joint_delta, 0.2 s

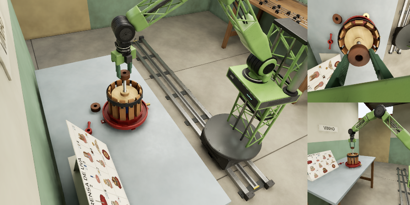R joints -2 38 82 0 60 -112, 944 30 1099, 0 0 -100, -91 -40 0, 54. Torso joints 638. Base. Camera 1133 938 1819, -26 -66 -70, -95 31 7

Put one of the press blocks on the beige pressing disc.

R500503505500492500486
